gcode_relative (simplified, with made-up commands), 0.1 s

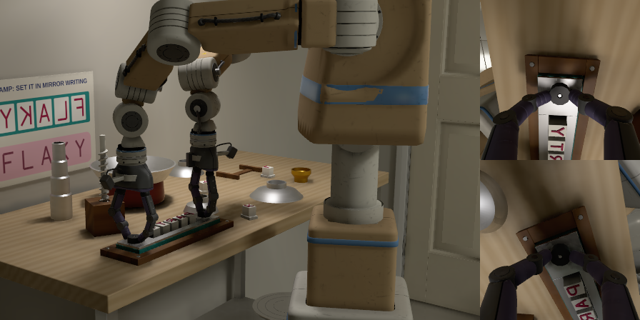R 339 -50 824, 0 0 -100, -64 77 0, 20, tips 0 -18 145, 0 19 146. L 440 157 824, -1 0 -100, 94 -35 -1, 20, tips 0 19 145, 0 -18 146. Base. Camera 19 1517 1280, 15 -97 -21, -99 -15 1

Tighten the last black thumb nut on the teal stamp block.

T1 G91 G1 X1.0 Y-0.4 Z-0.1 A0.0 B0.0 C-11.4 S5.4
T2 G91 G1 X0.3 Y0.2 Z-0.3 A0.0 B0.1 C-11.1 S5.4
